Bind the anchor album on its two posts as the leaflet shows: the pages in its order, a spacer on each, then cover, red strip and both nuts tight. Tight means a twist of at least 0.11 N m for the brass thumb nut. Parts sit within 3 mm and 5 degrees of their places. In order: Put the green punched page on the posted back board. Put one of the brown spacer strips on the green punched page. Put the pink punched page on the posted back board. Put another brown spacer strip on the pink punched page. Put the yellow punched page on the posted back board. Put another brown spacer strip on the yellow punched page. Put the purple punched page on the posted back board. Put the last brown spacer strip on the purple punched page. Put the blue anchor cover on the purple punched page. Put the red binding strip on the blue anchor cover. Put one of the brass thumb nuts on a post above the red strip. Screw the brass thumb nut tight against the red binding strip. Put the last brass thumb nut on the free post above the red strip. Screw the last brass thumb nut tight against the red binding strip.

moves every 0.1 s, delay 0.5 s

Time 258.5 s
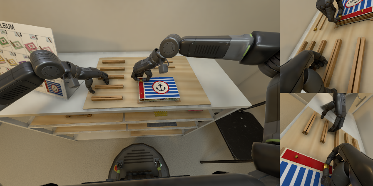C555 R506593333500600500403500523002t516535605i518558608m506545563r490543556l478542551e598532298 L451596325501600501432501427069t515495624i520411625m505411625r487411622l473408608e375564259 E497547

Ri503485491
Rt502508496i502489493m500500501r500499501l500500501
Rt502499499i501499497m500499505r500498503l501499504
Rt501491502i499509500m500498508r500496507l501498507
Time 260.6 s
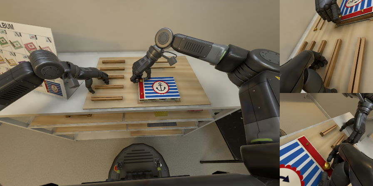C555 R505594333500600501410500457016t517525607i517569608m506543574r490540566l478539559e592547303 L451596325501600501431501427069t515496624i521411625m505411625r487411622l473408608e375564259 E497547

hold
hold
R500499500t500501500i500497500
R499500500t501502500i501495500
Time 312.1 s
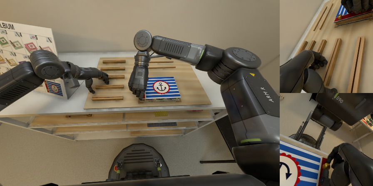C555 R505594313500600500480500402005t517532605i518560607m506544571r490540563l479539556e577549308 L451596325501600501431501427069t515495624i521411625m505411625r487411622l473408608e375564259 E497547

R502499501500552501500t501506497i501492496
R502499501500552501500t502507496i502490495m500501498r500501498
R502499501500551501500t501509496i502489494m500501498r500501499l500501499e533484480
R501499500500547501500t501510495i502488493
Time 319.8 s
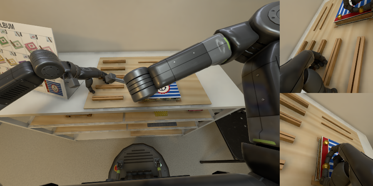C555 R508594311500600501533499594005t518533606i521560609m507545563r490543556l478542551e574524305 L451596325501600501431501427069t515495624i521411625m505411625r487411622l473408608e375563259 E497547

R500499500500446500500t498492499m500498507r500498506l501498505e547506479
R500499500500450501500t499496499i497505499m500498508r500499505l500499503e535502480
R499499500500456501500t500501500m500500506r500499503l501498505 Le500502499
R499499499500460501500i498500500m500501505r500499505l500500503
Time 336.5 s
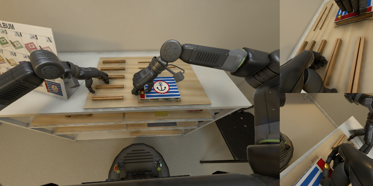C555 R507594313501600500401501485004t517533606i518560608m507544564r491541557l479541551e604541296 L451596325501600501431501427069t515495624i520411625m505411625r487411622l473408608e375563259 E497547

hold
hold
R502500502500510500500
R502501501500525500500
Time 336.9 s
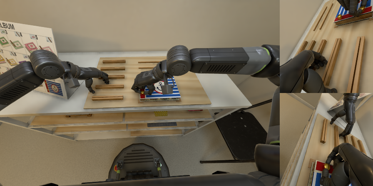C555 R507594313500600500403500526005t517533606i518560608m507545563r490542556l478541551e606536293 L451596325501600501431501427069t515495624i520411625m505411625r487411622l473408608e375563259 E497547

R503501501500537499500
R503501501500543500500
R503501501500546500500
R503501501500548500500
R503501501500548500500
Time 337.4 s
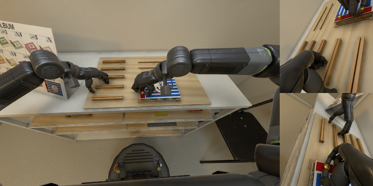C555 R507594313500600500405500532005t517533606i518560608m507545563r490543556l478541551e606536293 L451596325501600501431501427069t515495624i520411625m505411625r487411622l473408608e375563259 E497547

R503501500500547500500e456492519
R503500500500548500500
R502500500500548499500e449490514
R502500500500542499500e454483507
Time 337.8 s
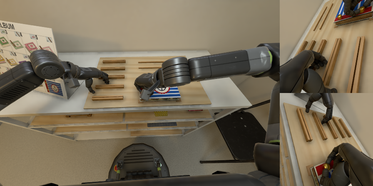C555 R508594312500600500437500577005t517533606i518560608m507545563r490543556l478541551e601533296 L451596325501600501431501427069t515495624i521411625m505411625r487411622l473408608e375563259 E497547

R502500500500526499500
hold
hold
Rt503516491i504484491
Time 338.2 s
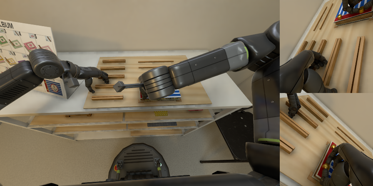C555 R508593311499600500498500600005t517532606i518560608m507545563r490543556l478541551e585530303 L451595325501600501431501427069t515495624i521411625m505411625r487411622l473408608e375563259 E497547

R502499501500496500500t501508496i501492496
R502499501500477500500t500499500i500500501
R502500501500456500500i500501500e545502489
R502500501500444500500t500498500i500502500
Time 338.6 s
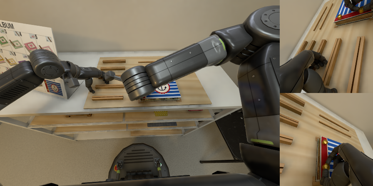C555 R508593311500600500536500593005t517532607i518560608m507545563r490543556l478541551e573526306 L451596325501600501431501427069t515495624i521411625m505411625r487411622l473408608e375563259 E497547

R501500501500442500500t499498500i500503499e559509479
R501500501500445500500t499496499i500504499
R500499500500449501500t499493499i499507499m500499505r500498504l500500503e540501478
R500499499500454501500t499495500i499506500m500498507r500499504l500499503
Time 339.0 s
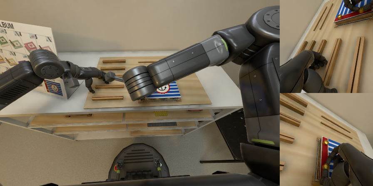C555 R508593311500600500525500597005t518532607i518560608m507545563r490543556l478541551e576526305 L451596325501600501431501427069t515495624i521411625m505411625r487411622l473408608e375563259 E497547

R500498500500458501500t500498500m500498508r500498507l501498506
R500500500500461501500t500501500i500501500m500500506l500499503
R499499501500462501500m500501504r500500504
R499498500500462501500r500500502l500500502e501524505
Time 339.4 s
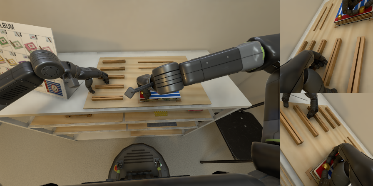C555 R508594312501600500450501587010t517529607i518563608m507545563r490543556l478541551e597529298 L451596325501600501431501427069t515495624i521412625m505411625r487411622l473408608e375563259 E497547

R499498500500462501500m500500502r500500502
R500500499500460500500
R500499499500454500500r500500502l500500502
R499500498500448500500r500499501
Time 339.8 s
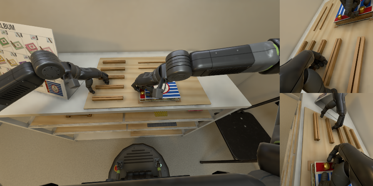C555 R508594313501600500409501542016t517524606i517569608m507543571r490541562l479540556e605530293 L451597325501600501431501427069t515495624i521411625m505411625r487411622l473408608e375564259 E497547

R499500498500444500500e462516522
R499500498500442500500l501499501
R499499498500441500500e450504520
R499499498500447499500
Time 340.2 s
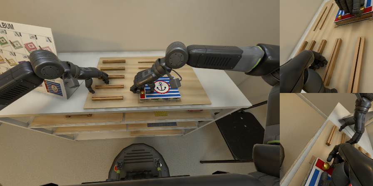C555 R507593314500600501401500490016t517525606i517569608m507543574r490541565l478540558e604539295 L451596325501600501431501427069t515496624i521412625m505411625r487411622l473408608e375563259 E497547

R500499499500466499500
hold
R502500500501498499500
hold
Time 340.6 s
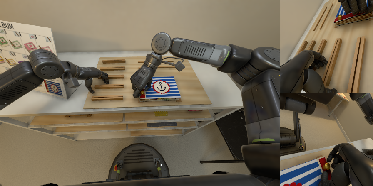C555 R506593313499600500435500424016t517525606i517569608m507543574r490540566l478539559e590546303 L451596325501600501431501427069t515496624i521412625m505411625r487411622l473408608e375563259 E497547

hold
Rt501505500i501495500
R500500500
R500501500i500495500
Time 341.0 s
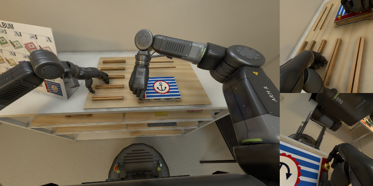C555 R506593313499600499480499402016t517525606i517569608m507543574r490540566l479539560e578547308 L451596325501600501431501427069t515495624i521411625m505411625r487411622l473408608e375563259 E497547

Ri500495500
R501500499500512500500t500501500i500495500
R501499500500530500500t500501500i500498500e526498493
R502499501500542500500t500503500i500501500
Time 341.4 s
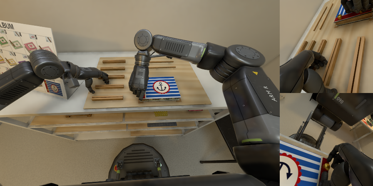C555 R505594313500600500480500402015t517526606i517568608m507543574r490540566l479539560e577547308 L451596325501600501431501427069t515495624i521411625m505411625r487411622l473408608e375563259 E497547

R502499501500546501500t500503499i501496498m500500499l500500499
R501498501500547501500t501510495i502488494m500500497r500501498l500500498e539493483
R501498501500548501500t502516491i504482489r500500497l501500497
R502498501501547501500t503517491i504482489m500500497r500500497
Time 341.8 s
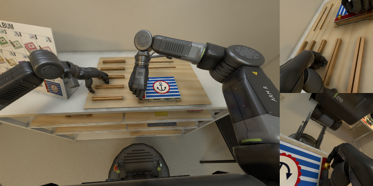C555 R505594313500600500475500403007t518530606i518562608m507543574r490540566l479539560e579547307 L451596325501600501431501427069t515495624i521411625m505411625r487411622l473408608e375563259 E497547

R502499501501547501500t503518490i504481489m500500497r500500497l501501497e528481481
R502498501500545501500m500500497r500500497
R502498501500542501500m500500497r500500497l500500498
R502498501500535500500i504481488m500500497r500500497l500500498
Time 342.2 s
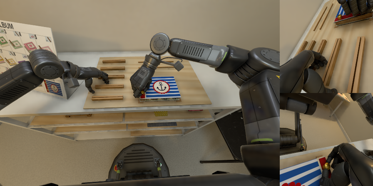C555 R506594313500600500423500436005t517532606i518561608m507543573r490540566l479539559e593546302 L451596325501600501431501427069t515496624i521411625m505411625r487411622l473408608e375563259 E497547

R501498501501521500500
Rm500500497r500501497l500501498
Rt502516491i503482489m500500497l500501498e501496499
R501499501500500500500t502518490i504481488
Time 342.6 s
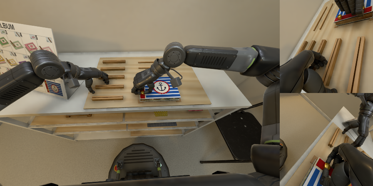C555 R507594314500600500400500495004t517533606i518560608m507543569r490540562l479539556e604539295 L451596325501600501431501427069t515495624i521411625m505411625r487411622l473408608e375564259 E497547

R501499500t502518489m500501498r499501499
Rr499501499l500501499
R502499501500510500500
R502499500500525499500e499494500
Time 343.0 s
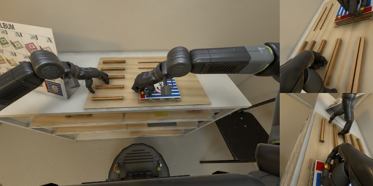C555 R508594313500600501404500528004t517533606i518560608m507543566r491540559l479540553e606534293 L451596325501600501431501427069t515495624i521411625m505411625r487411622l473408608e375564259 E497547

R503499500500535499500m500501499r500502499
R502499500500541499500
R503500500500544500500
R503499500501546500500
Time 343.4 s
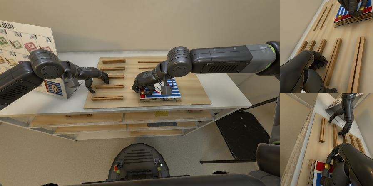C555 R508594313500600500404499528004t517533606i518560608m507544563r490541557l479541552e606533293 L451596325501600501431501427069t515495624i521411625m505411625r487411622l473408608e375563259 E497547

R502499500500546500500e461490518
R502499500500547499500
R502499500500548499500
R502499500500548500500e451494514
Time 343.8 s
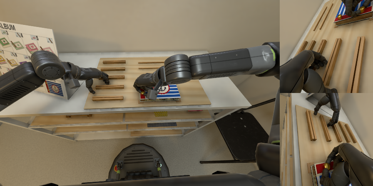C555 R508595313500600500425500566005t517533606i518560608m507545562r490543556l478541551e603532294 L451597325501600501431501427069t515495624i521411625m505411625r487411622l473408608e375564259 E497547

R502499500500543500500e457492509
R502499500500527499500
hold
hold
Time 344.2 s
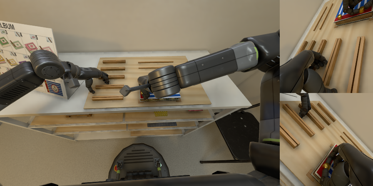C555 R508594312500600500480500598005t518533606i518560608m507545562r490543556l478541551e589528301 L451596325501600501431501427069t515495624i521411625m505411625r487411622l473408608e375563259 E497547

Rt503518491i504482488
R502498501t501509496i502491495
R502498501500496500500t500499500i500499500e505495498
R502498501500477500500i500501500e524495494
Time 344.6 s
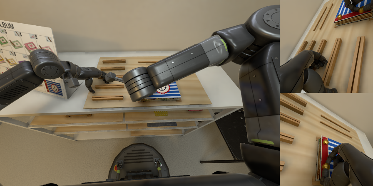C555 R508594311500600501535499594005t517533606i518560608m507545562r490543556l478541551e573526305 L451596325501600501431501427069t515495624i521411625m505411625r487411622l473408608e375563259 E497547

R501499501499455500500t500499499i500502500
R502500501499443500500t500498499i500503500e559508483
R501500501499441500500t499497499i499504499
R500499500500445501500t499492500i499508499m500499505r500500503l501498502e551511478
R499499500500449501500t499494500i499506499m500499506r500500504l500498505e539502479
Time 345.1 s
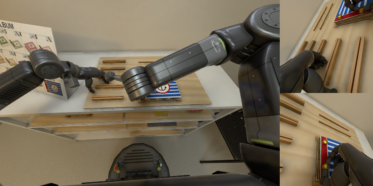C555 R508594311501600501535499594006t518532607i518559608m507545562r490543556l478541551e573525305 L451596325501600501431501427069t515495624i521411625m505411625r487411622l473408608e375563259 E497547

R500499500500453501500t500498500r500497507l501498505
R499498500500457501500t500501500m500500506r500498504l500499503
R499498500500460501500m500500506r500500503l500500502
R499498500500462501500r500500502l500500502
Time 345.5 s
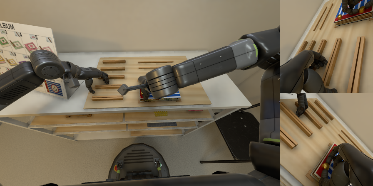C555 R509594312501600500467500594010t518529606i518563609m507545562r490543556l478541551e592527299 L451596325501600501431501427069t515496624i520412625m505411625r487411622l473408608e375563259 E497547

R499498500500463502500m499500503e503525504
R499499500500463501500r500500502l501500502e500539509
R500500500500461500500r500500502
R499500499500455500500
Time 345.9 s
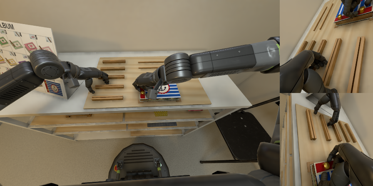C555 R508594313501600500416501554017t517524606i517569608m507544569r490541562l479539556e604528293 L451596325501600501431501427069t515496624i520412625m505411625r487411622l473408608e375563259 E497547

R498499499500450500500r500499501l500500501
R498499498500445500500
R499499498500443500500e455510522
R499500498500441500500
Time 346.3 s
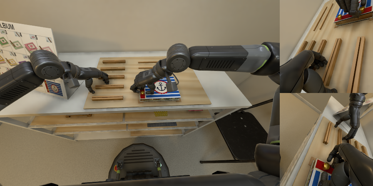C555 R508594314500600501400500504017t517525607i517569608m506544574r490541564l479539558e605537294 L451596325501600501431501427069t515496624i520411625m505411625r487411622l473408608e375563259 E497547

R500500498500444500500e452500516
R500500499500465499500
R501499499501486499500
hold
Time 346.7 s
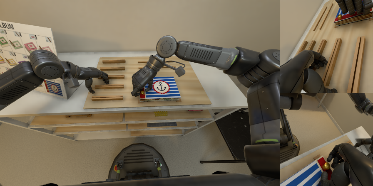C555 R507594313500600501420500440017t517525607i517569608m506544574r490541566l479539559e595547301 L451596325501600501431501427069t515496624i521412625m505411625r487411622l473408608e375563259 E497547

hold
R501499500500500499500
hold
hold
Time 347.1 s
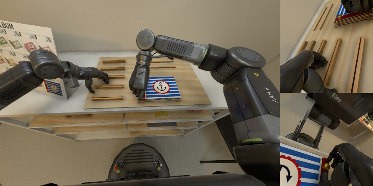C555 R505594312499600499478499402017t517525607i517569608m506544574r490540566l479539560e578548307 L451596325501600501431502427069t515496624i521411625m505411625r487411622l473408608e375563259 E497547

R500501500t500505500i500495500
hold
R500501499
R500500499500503500500i500495500
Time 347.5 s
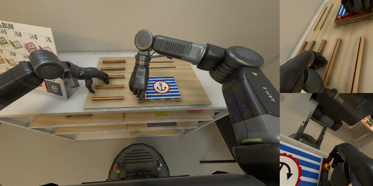C555 R506594313500600500480500402017t517525607i517569608m506544574r490540566l479539560e578548308 L451596325501600501431501427069t515496624i521411625m505411625r487411622l473408608e375563259 E497547

R500500500500516500500t500501500i501495500
R501499501501531500500t500501500i501495500
R502499501501539501500t500503500i501494500e535498489
R502499501500541501500t500503500i500494500
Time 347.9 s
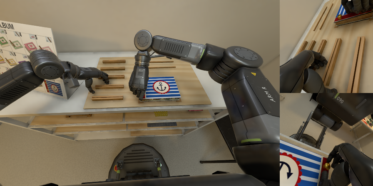C555 R506594313500600500480500402012t517528607i517566608m506544574r490540566l479539560e577548308 L451596325501600501431501427069t515496624i521411625m505411625r487411622l473408608e375563259 E497547

R502499501500541501500t500504500
R502500501500542500500t501505499i499498498e534493484
R502501501500541500500
R502501501500539501500t501505499m500499500
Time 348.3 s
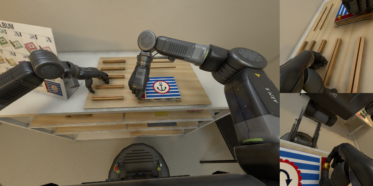C555 R505594313500600500460500408007t517530607i518561608m506544574r490540566l478539560e582549306 L451596325501600501431501427069t515495624i521411625m505411625r487411622l473408608e375563259 E497547

R501500500500525501500t501503498i501494497m500499499
R501500499t502511494i503486493m500499497r500500498l501501498
Rt503518489i504480488r500500497l501500497
Rt503521487i504479486m500500497
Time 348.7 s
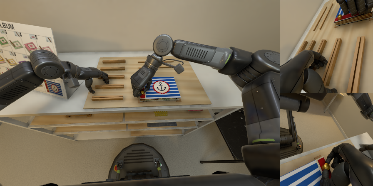C555 R506594313500600501417501444006t516532607i518560610m506544575r490540566l478539560e596547301 L451596325501600501431501427069t515495624i521411625m505411625r487411622l473408608e375563259 E497547

Rm500500497r500500497l500500497
R502500499500508500500m500500497r500500497e503493497
R502500500500523500500m500500497l501500498
R502500500500534500500m500500497r500500497l500501498
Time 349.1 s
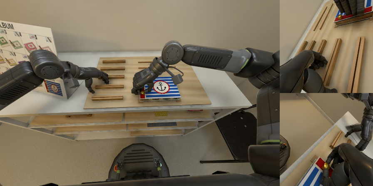C555 R507594314500600500402500478004t517533607i519560608m506543573r490540566l479539559e602544297 L451596325501600501431501427069t515496624i521411625m505411625r487411622l473408608e375563259 E497547

R502500500500538500500
R502500500500539500500m500500497r500501497l500500498
R502500499500539500500m500500497l500501498
R502500500501538500500
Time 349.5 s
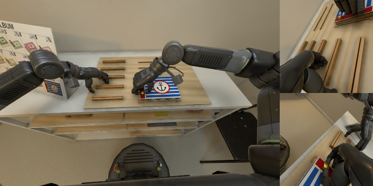C555 R507594314500600500401500485002t517534607i519559608m506543569r490540561l479539555e604541295 L451596325501600501431501427069t515496624i521411625m505411625r487411622l473408608e375563259 E497547

R502500500501539500500t506521487m500501498r499501498e488492507
R502499500501530500500
R501499500500516500500r500501499l500501499
R501499500
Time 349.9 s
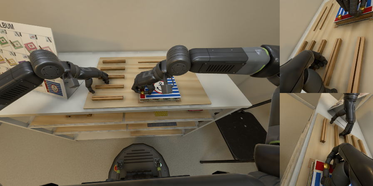C555 R508594313500600500405500531003t516534607i519559608m506543566r490540559l479540553e606536293 L451596325501600501431501427069t515495624i521411625m505411625r487411622l473408608e375563259 E497547

Rm500501499r500502499
R501499500500501500500
hold
hold
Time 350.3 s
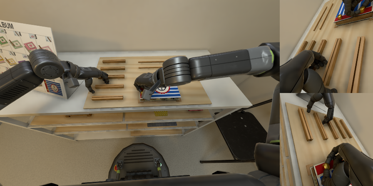C555 R508594313500600501431499573003t514534607i519559609m506544563r490542557l478541552e603533295 L451596325501600501431501427069t515495624i521411625m505411625r487411622l473408608e375563259 E497547

R501500500500515499500
R502500499499530499500e475492512
R501499499499538499500
R501499500500537500500
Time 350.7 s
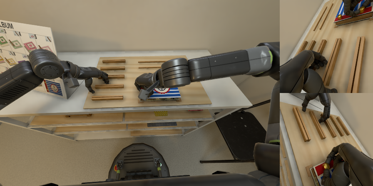C555 R508594313499600501435499576004t514533607i519559609m506545563r490543556l478542551e602533295 L451596325501600501431501427069t515495624i521411625m505411625r487411622l473408608e375563259 E497547

R500499499501524500500
Rt509522486
hold
R499499500
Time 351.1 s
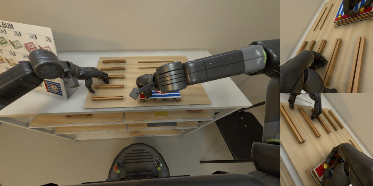C555 R508594312500600500456500590004t514533607i519559609m506545562r490543556l478542551e598532298 L451596325501600501431501427069t515495624i521411625m505411625r487411622l473408608e375563259 E497547

R498499500500500500500
Rt505512494i502489494
Rt499500500i500499500
Rt500499500i500501500
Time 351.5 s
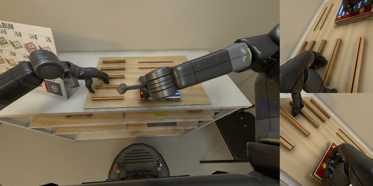C555 R509594312500600501483499599003t514534607i519558608m506545562r490543556l478542551e589530302 L451596325501600501431501427069t515496624i520412625m505411625r487411622l473408608e375563259 E497547

Rt499498500i499502500
Rt501497499i500502499
Rt501497500i500503500
Rt502491500i499509499m500499504r500498504l501498502
Rt503491501m500498507r500499503l500499503
Rt503494500m500499508r500498507l501498506
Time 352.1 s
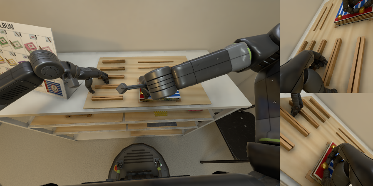C555 R509594312500600501483499599004t513533607i519559609m506545562r490543556l478542551e589530302 L451596325501600501432501427069t515496624i520412625m505412625r487411622l473408608e374563259 E497547

Rt502501499m500499507r500500504l500499504
R501499499499488500500t501503499m500500505r500500504
R500499499499468500500r500500502l500500502e531502486
R500498500500454500500m500500502r500500502
